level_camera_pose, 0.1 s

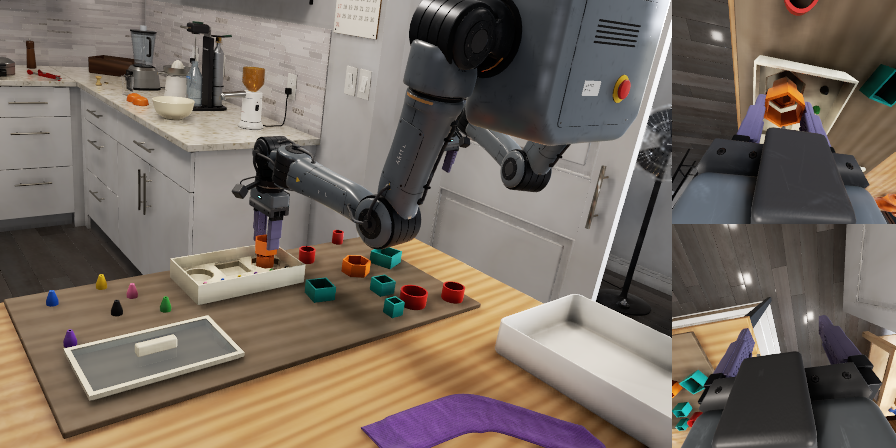R 349 424 1754, -9 98 19, 79 -5 61, 94. L -105 520 1285, 0 100 0, 60 0 -80, 49. Base. Camera 608, 4 34 94, 99 -11 0
R587606688491598519579495561094 L474630571500600500560500420049 B500500500

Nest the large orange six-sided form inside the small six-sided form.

L474632571500600500560500420045
